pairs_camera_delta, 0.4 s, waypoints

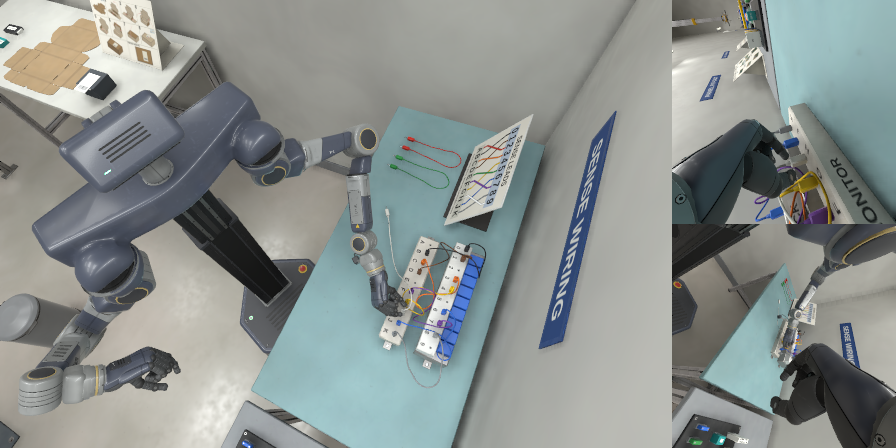R -389 358 855, 56 63 54, 58 -76 30, 14, tips 15 26 124, 15 68 125, 6 43 74, -10 40 66, -22 39 59. L 199 260 1129, 82 53 20, 44 -82 36, 7, tips 15 -31 124, 16 -63 125, 6 -43 73, -10 -40 65, -22 -39 56. Base. Camera 1222, -12 -43 -89

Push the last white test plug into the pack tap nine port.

R: position x=+0 y=+0 z=+0 rotation rx=+0.2 ry=+0.4 rz=+0.3 grip=-1 thumb thumb_x=+0 thumb_y=+0 thumb_z=+0 index index_x=+0 index_y=+0 index_z=+0 middle middle_x=+0 middle_y=+0 middle_z=-1 ring ring_x=+0 ring_y=+0 ring_z=+0 little little_x=+0 little_y=+0 little_z=+0 | L: position x=-10 y=-13 z=-13 rotation rx=+0.0 ry=+0.0 rz=+0.0 grip=+7 thumb thumb_x=+0 thumb_y=+4 thumb_z=+0 index index_x=-1 index_y=-4 index_z=+0 middle middle_x=+0 middle_y=+0 middle_z=+0 ring ring_x=+0 ring_y=+0 ring_z=+1 little little_x=+0 little_y=+0 little_z=+3 | base forward=+0 left=+0 turn_left=-0.1
